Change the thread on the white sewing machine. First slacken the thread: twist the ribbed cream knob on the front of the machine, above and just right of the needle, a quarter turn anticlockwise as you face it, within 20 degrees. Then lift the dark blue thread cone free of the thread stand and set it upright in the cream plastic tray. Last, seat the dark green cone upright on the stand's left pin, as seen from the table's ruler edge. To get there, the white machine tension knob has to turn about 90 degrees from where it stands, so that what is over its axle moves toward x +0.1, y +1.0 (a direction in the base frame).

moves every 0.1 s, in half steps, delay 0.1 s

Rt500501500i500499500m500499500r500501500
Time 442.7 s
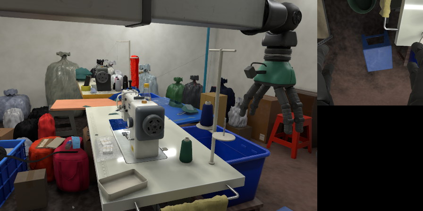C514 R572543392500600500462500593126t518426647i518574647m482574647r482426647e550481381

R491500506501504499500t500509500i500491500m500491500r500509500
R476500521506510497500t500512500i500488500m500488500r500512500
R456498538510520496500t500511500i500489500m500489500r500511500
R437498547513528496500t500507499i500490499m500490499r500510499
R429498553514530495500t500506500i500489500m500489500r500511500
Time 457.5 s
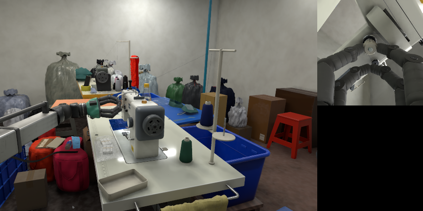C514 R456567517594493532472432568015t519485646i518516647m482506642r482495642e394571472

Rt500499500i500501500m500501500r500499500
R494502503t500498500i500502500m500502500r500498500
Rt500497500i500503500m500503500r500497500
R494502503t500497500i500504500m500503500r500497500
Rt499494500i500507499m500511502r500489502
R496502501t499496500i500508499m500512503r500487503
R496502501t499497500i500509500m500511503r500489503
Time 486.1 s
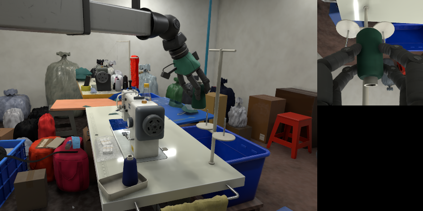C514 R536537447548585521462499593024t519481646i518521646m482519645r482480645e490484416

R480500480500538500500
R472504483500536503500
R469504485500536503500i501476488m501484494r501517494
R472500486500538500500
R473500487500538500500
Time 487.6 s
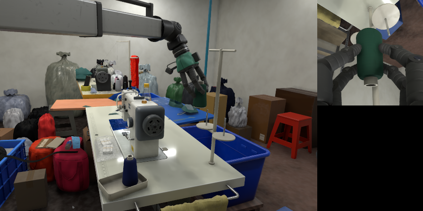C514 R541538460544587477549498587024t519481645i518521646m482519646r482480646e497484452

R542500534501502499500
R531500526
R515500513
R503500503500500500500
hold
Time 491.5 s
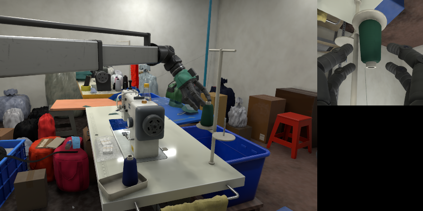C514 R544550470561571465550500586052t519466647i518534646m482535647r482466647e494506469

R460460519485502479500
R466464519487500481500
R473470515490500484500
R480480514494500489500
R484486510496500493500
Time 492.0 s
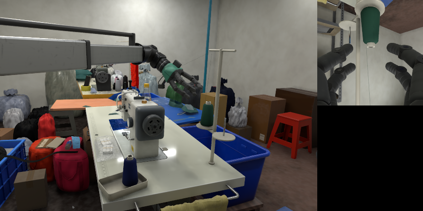C514 R535540475572555458551500586052t519466647i518534646m482535647r482466647e480506479

hold
hold
hold
hold
hold
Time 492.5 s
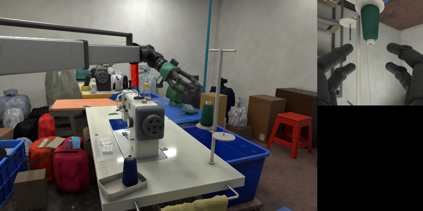C514 R534538475573553457551500586052t519466647i518534646m482535647r482466647e477506480

hold
hold
hold
hold
hold
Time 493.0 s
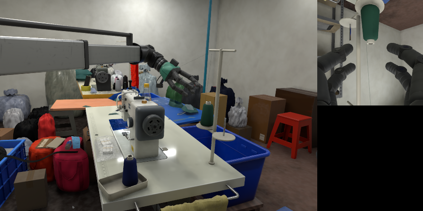C514 R534538475573553457551500586052t519466647i518534646m482535647r482466647e477506480

done
